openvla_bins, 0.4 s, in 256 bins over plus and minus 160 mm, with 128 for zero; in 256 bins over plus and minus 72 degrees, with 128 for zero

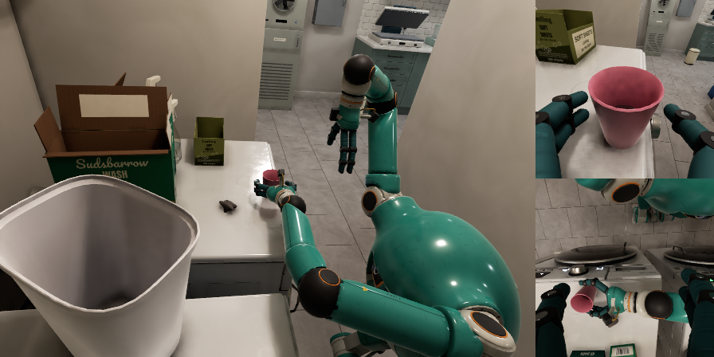R 198 -71 918, -10 82 57, 12 58 -81, 126, tips 0 -75 146, 12 74 147, -12 74 147. L 16 20 1124, -23 -26 94, 97 -5 23, 90, tips 0 56 145, 12 -51 147, -12 -51 147. Camera 702, 10 -82 -57

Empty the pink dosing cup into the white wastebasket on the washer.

128 128 128 128 128 128 255 128 128 128 128 128 128 128 128 128 127 127 132 128 128 128 154 128 124 128 128 133 128 128 133 128
